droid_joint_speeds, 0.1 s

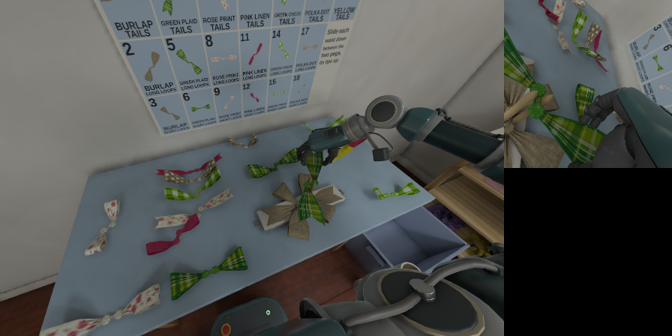R joints 47 95 -48 113 117 -56 -56, 432 -328 1006, 16 -4 -99, 43 90 3, 51, tips 15 10 124, 24 73 125, 6 78 125, -10 43 56, -22 42 51. Torso joints 690. Base. Head -17 49. Camera 126 -29 1409, 63 -19 -75, -30 -96 0

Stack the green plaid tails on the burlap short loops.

[-0.21, -0.06, -0.24, -0.03, -0.07, 0.37, -0.21, 0.63, 0.000, 0.000, 0.000, 0.000, 0.000, 0.000, 0.000, 0.000, 0.000, 0.000, 0.000, 0.000, 0.000, 0.000, 0.000, 0.000, 0.000, 0.000, 0.00, 0.00, 0.00]
